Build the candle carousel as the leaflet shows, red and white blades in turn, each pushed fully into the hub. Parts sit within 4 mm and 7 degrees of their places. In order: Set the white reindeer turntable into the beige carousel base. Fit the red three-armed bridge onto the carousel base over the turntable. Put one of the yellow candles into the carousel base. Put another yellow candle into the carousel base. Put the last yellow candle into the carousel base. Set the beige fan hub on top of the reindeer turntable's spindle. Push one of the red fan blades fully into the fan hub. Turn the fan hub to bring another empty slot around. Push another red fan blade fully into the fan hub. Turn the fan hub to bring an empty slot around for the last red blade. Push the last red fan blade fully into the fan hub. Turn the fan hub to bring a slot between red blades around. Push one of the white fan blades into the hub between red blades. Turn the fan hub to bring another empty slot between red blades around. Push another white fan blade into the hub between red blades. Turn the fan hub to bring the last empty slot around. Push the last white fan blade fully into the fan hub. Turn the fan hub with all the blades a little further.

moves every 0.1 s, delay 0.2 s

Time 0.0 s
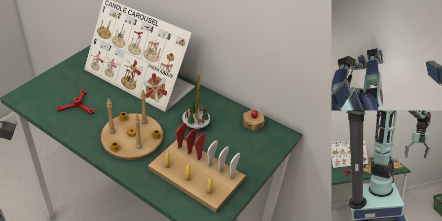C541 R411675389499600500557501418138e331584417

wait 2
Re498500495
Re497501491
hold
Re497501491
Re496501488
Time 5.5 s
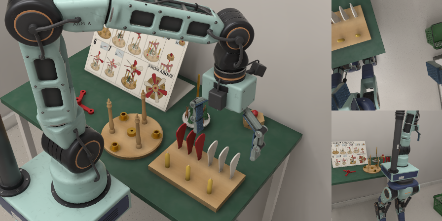C541 R538671428504599488576490436138e451584421

R519502556495498495500
R516507562496498496500
R513511570497497497500e525505529
R507516573499497497500e526507527
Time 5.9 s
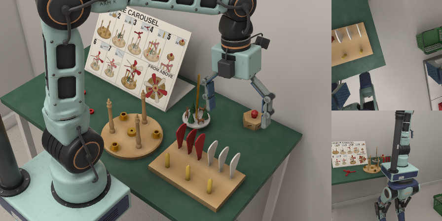C541 R547672451510597479577479439138e460585433

R501520572501498498500e525508525
R494522574504498500500e526510524
R489523575505498501500e526512522
R484523571506498502500e525512519
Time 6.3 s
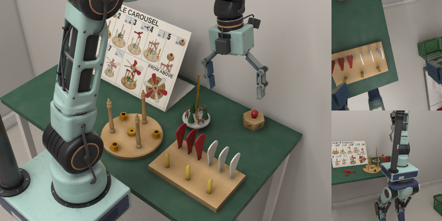C541 R548681488513597480578478442138e473589446

R480521565508499503500e523512516
R477518561508500504500e521512513
R476514554508501505500e520512511
R477511546508501505500e517511508
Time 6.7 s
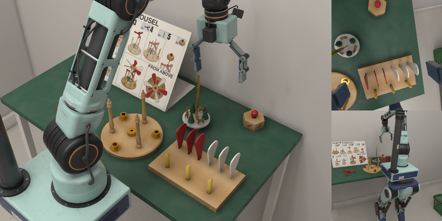C541 R540689513509599488580485441138e484595454

R480508537507501504500e514509505
R483504529506501504500e512507503
R487503522505501504500e509505502
R492502513e505503501
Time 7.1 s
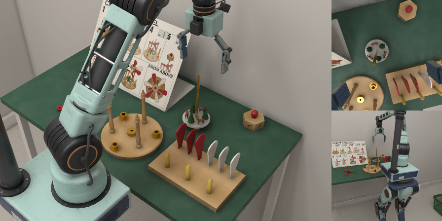C541 R531693531502600497579496439138e490599458

R496501506502500501500
hold
hold
R501510500500500500460
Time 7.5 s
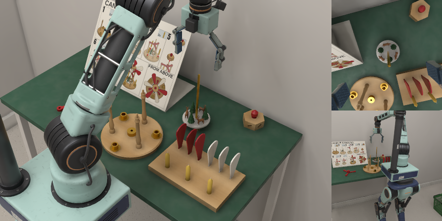C541 R529694534500600500579500438138e492600458

R502521500500500500460
R503529500500500500460
R503532500500500500460
R501531499500500500460
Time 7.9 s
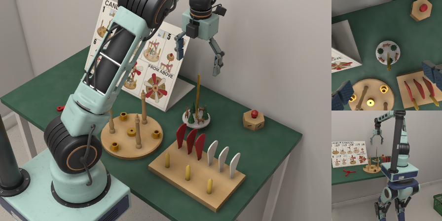C541 R529701534500600500579500438115e494602460

R500525500500500500460
R500513500501500500460
R500503500501500500460
R500499500500500500471
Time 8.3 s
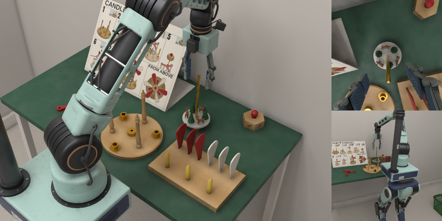C541 R530712534500600500579500438057e497605462

hold
R500501500
hold
hold
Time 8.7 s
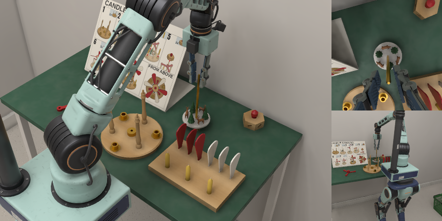C541 R530712534500600500579500438028e497605462

R500500500500500500472
hold
hold
hold
hold
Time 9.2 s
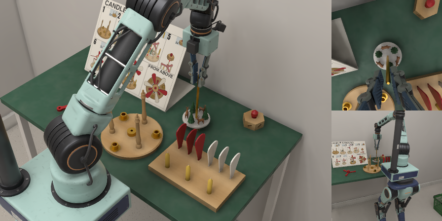C541 R530712534500600500579500438008e497605462

hold
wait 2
R500491500
R499481500
R496471498
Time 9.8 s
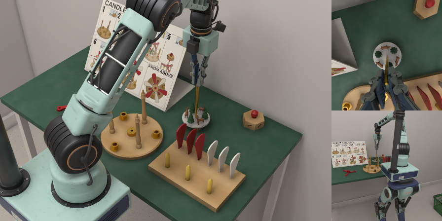C541 R530711534500600500579500438007e496604462

R491464496
R482460492500499500500
R475459489500498500500
R472461487
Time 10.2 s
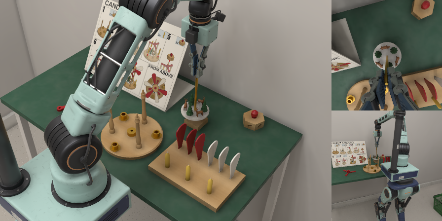C541 R526696533500600500579500439007e490598457

R470463487499499500500
R468464487499499501500
R465466487499499501500
R462472486
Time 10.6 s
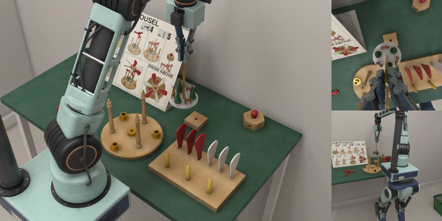C541 R512679527500600500580500440007e476590448

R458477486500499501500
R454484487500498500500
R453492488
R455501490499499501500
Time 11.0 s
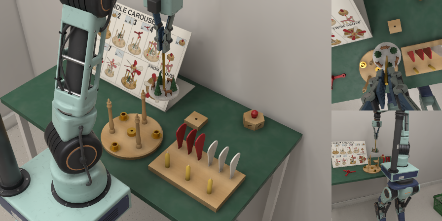C541 R497670522500600501581501441007e461585440

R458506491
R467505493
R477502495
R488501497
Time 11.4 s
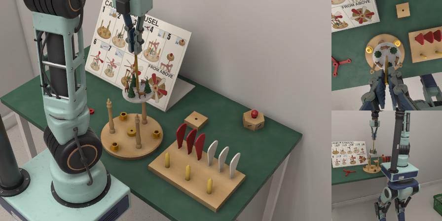C541 R476670517500600500582500442007e451584435

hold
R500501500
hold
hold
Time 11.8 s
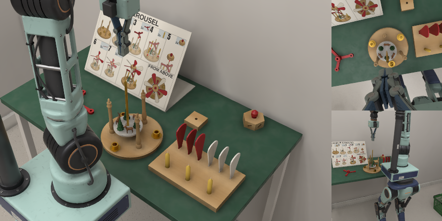C541 R473670517499600500582500443000e449584434

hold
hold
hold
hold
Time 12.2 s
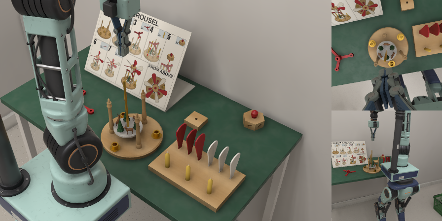C541 R473671517499600500582501443000e449584434

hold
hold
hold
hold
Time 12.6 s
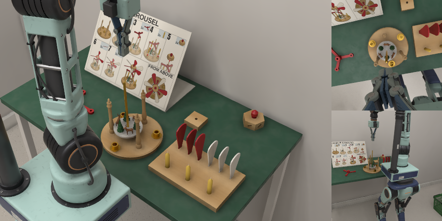C541 R473671517499600500582501443000e449584434

R499511500500502500540
R499523500500505500540
R498535500500508500540
R498542500500509499532
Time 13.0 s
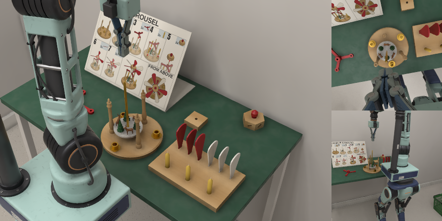C541 R473676517499600500580500440010e450584435

R498538499500508499500
R498527500501506500500
R499513500
hold
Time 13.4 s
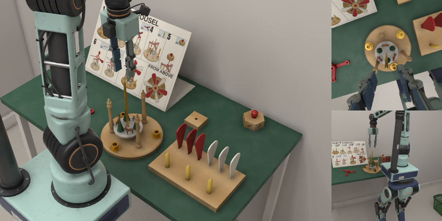C541 R472691517500600500572500431042e455585438

hold
hold
R500507500500500500486
R500515500
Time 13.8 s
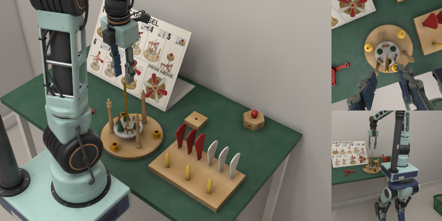C541 R472692516500600500572500430042e455585438

R500521500
R500524500
R500522500
R500517500
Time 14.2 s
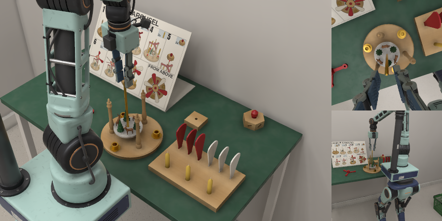C541 R472699516500600500572500430028e459585442

R500508500
hold
R500500500
hold
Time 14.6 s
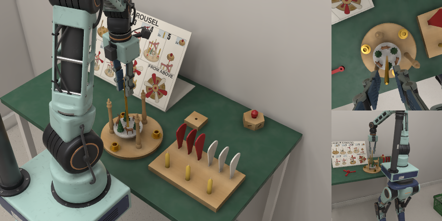C541 R472705516500600500572500430028e462586444

R500500500500500500472
hold
hold
hold
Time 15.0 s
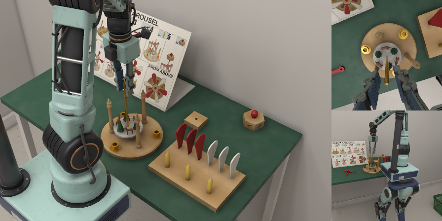C541 R472705516500600500572500430017e462586444

hold
hold
hold
hold
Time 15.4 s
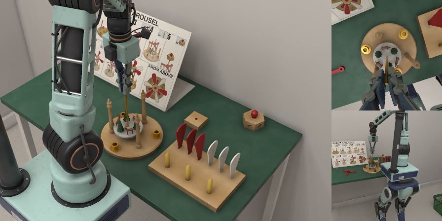C541 R472705516500600500572500430007e462586444

R501497500500499500500
R502494500500498500500
R502494500500496500500
R503497500500495500500
R503498500500495500500
R503499500500494500500
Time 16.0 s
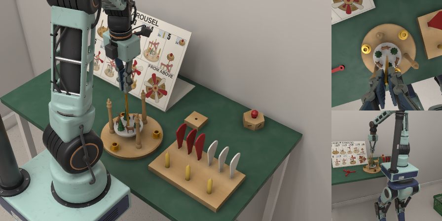C541 R473704516500600500575500434007e461586443

R503499500500494500500
R503499500500495500500
R503499500500495500500
R503499500500495500500
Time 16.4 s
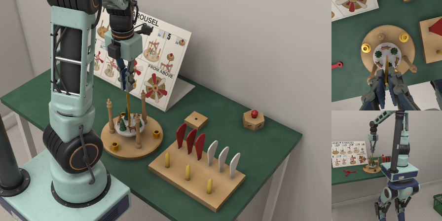C541 R474703516499600500580500440007e461586443

R502499500
hold
hold
R500503500
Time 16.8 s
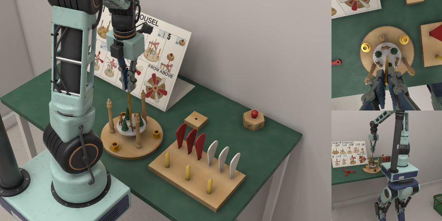C541 R475703516499600500583501445007e462586443

R500507500
R500508500
R499508500
R499509499
R500508499
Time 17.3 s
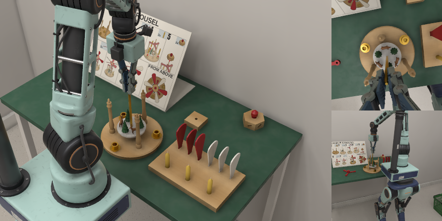C541 R475706516499600500583501444007e464586445

R500505500
hold
hold
R500501500500500500517
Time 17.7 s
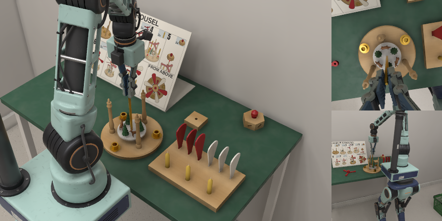C541 R475709516500600500583500445007e465587446

hold
hold
hold
hold
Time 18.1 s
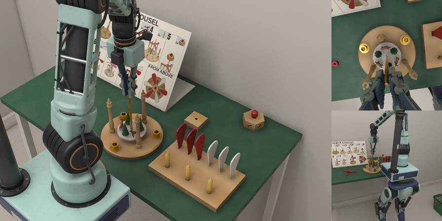C541 R475709516500600500583500445020e465587446

hold
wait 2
R500490500500500500531
R500479500
R499472500
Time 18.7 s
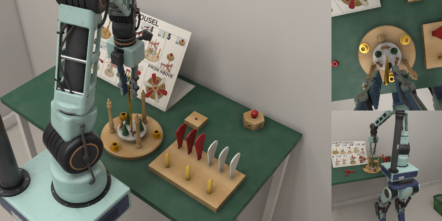C541 R475706516500600500583500444029e464587445

R496469503
R487469511500498500500
R476474519500497500500
R467486526499497500500
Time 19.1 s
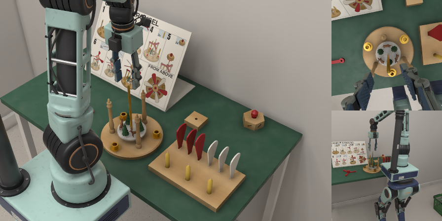C541 R472694518500600501584501446055e458585440

R462499530499497500500
R462513530500497500500
R462523528501497501500e519513536
R464529526501498501500
